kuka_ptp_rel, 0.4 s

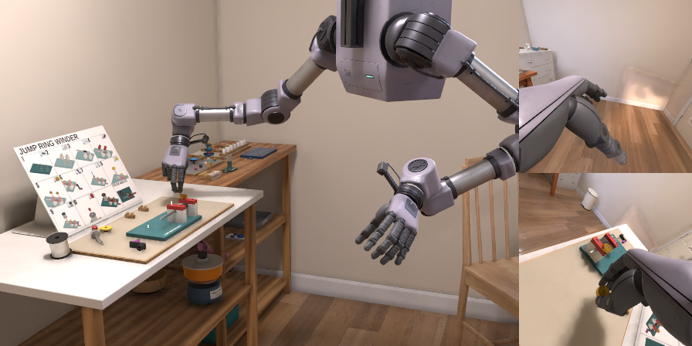R joints 19 44 65 77 -83 -87, 462 -526 82, 6 -4 -100, 40 92 -1, 17, tips 15 30 124, 22 61 126, 5 63 125, -12 42 56, -28 39 51. L joints -58 14 126 -68 -41 147, 242 363 164, 72 -6 -69, -24 -95 -17, 96, tips 15 12 123, 26 -105 124, 5 -106 125, -16 -106 122, -40 -102 103. Torso joints 622. Base. Camera 823 1462 619, -30 -92 -24, -95 31 -2

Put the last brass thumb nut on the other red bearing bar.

R: PTP_REL {A1 -8.08, A2 -1.71, A3 23.22, A4 -6.10, A5 5.74, A6 8.62}
R: GRIP(2.1)
